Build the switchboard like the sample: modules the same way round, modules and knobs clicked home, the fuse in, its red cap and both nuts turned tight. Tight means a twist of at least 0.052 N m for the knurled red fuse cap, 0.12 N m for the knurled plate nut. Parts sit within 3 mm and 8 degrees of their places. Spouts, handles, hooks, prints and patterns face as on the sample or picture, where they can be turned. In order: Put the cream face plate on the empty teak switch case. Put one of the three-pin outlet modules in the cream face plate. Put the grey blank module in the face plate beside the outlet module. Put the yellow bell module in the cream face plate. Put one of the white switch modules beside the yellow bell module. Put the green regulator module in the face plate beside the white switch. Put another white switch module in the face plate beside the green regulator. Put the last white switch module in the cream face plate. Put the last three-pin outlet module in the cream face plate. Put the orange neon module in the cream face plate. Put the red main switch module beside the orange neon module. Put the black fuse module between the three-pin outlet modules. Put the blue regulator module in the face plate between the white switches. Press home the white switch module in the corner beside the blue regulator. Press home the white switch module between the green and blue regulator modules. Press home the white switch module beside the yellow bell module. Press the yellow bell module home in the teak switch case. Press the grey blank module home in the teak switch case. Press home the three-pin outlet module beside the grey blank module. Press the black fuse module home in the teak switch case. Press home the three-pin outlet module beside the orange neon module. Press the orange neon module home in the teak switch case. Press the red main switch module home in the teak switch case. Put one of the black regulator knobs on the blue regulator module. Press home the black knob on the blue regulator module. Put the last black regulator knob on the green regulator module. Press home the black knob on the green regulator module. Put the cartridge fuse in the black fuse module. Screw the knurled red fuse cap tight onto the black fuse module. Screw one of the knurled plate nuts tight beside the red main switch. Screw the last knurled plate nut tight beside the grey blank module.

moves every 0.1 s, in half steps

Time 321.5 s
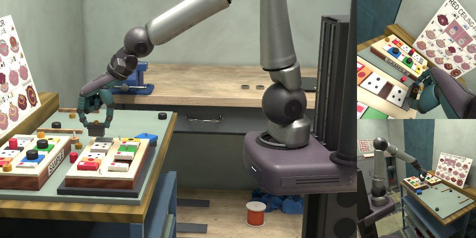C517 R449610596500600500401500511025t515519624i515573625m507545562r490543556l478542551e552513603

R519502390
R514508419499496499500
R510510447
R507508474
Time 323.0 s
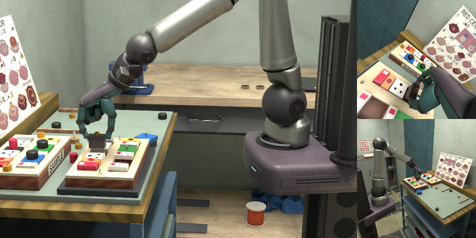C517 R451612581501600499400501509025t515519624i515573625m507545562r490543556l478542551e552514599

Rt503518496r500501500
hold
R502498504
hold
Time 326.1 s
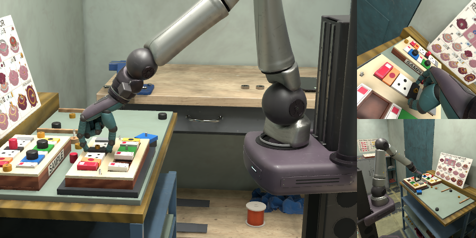C517 R451621582501600501400501505027t516518624i514575625m507545563r490543556l478542551e548515597

Rt500494500i501506500m500499505r500498503l500498504
R501494501t500496500i501504500m500500506r500499503l500499503
R501486501t500499500m500500506r500498506l501498506
R504476504500496500500m500500506r500499504l501500503
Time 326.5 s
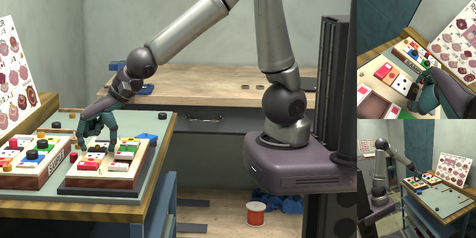C517 R451620582501600501400500505035t515513624i515580625m507545569r490542560l478540554e548515597

R515464519500486500500i500499500l500500503
R524458536500474500500m500499504r500500502l500500502
R534466549500464500500r500500502
R540480557500458500500r500500502
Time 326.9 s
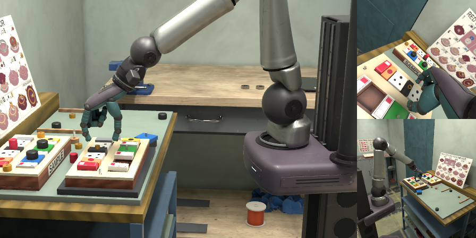C517 R454614586501600501400501493033t516514624i515580625m507544574r490541563l478540558e554513604

R541490559500456500500r500500502l501500501
R543496563500452500500
R544496564500450500500l501500501
R546498568499448501500r500499501
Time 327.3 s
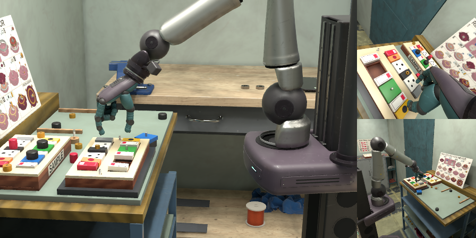C517 R461613597501600501406501467033t516514624i515580625m507543574r490541565l479540559e559512611

R549498574499442501500
R557498586499432501500
R564502596499424501500
R564510596497424500500
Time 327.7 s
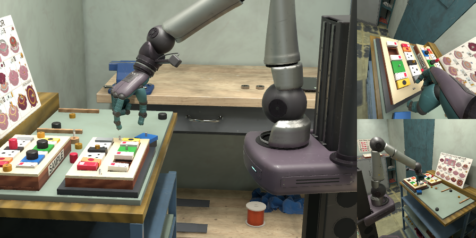C517 R470613610500600501424501435033t516514624i515580625m507543574r490540566l479539559e560512614

R557524584497434500500
R544538561499452499500
R527544538500470500500
R515538519501484499500
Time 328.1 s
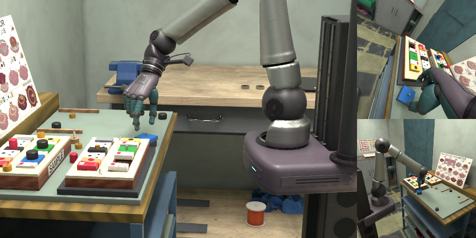C517 R478618622500600499448499415033t516514624i515580625m507543574r490540566l479539559e554514620

R507528507
hold
hold
hold
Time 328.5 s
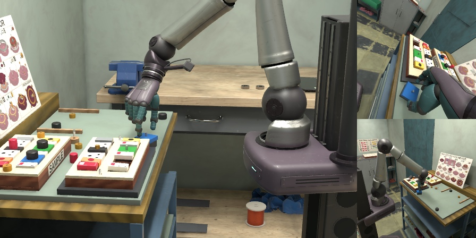C517 R479622623500600500451500413033t516514624i515580625m507543574r490540566l479539559e552514622

R501500501
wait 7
R501500499
hold
hold
hold
R500504500
R501510499
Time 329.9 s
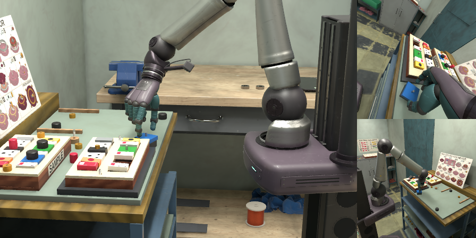C517 R479622623500600500451500413033t516514624i515580625m507543574r490540566l479539559e552515622

R501520499
R503524500t499505500i500495500
R501520501
R501512501i500495500
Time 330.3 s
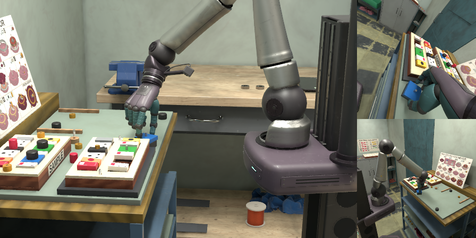C517 R479626623500600500451500413028t515517624i515576625m507543574r490540566l479539559e550515624

R501506501t500504500i500495500
Rt501500500i500499500
Rt501506499i501494499m500500499r500500499l500500499
Rt501513498i502487498m500500497r500500497l500500497
Rt501517497i502483497
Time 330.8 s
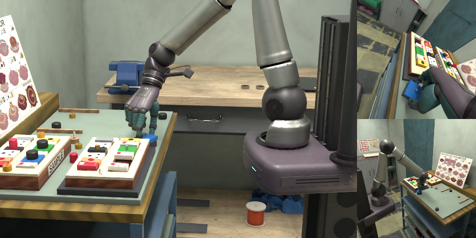C517 R479626623500600500451500413024t515519624i515574625m507544572r490540564l479540557e549515624

Rm500500497r500500497
R503496500t501518496i502482496m500500497r500500497l501501498
R503486500m500500497l501501498
R501468499500502500500m500500497r500500497l501501498
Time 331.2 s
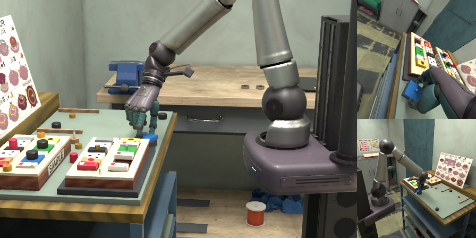C517 R479625623500600500451500413024t515520624i515573625m507544569r490540561l479540555e550515624

R500444494500504500500m500500497r500501497l500500498
R498422482500512500500
R494408462500522500500m500500497r500501497l500500498
R490406437500534500500
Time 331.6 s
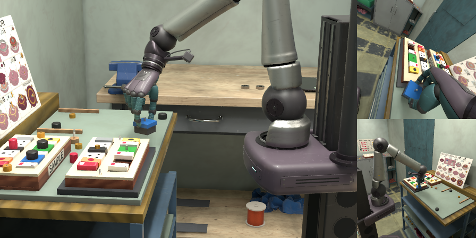C517 R478612619501600500443500418024t515520624i515573625m507544565r490541558l479541553e557513618

R486414414500546500500
R482432398499556501500m500501498r500501499l500501499
R479454386499564501500
R479474386500564500500
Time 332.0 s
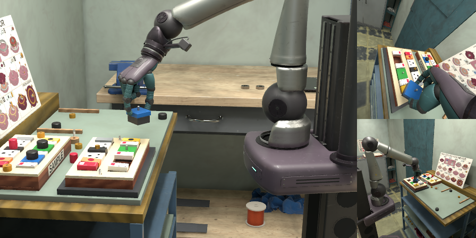C517 R475602601501600500420501440024t515520624i515573625m507545563r490542556l478541551e571511608

R480490393500560500500t501517497r499502499
R482500403499556501500
R484508416499550501500
R486514426499544501500
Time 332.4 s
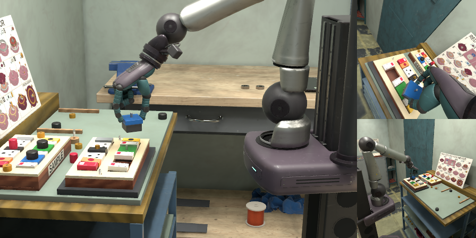C517 R472602585501600501405501468024t515520624i515573625m507545563r490543556l478542551e575512606

R487520434499538501500
R487522437499536501500
R488526438499536501500
R487528437499536501500
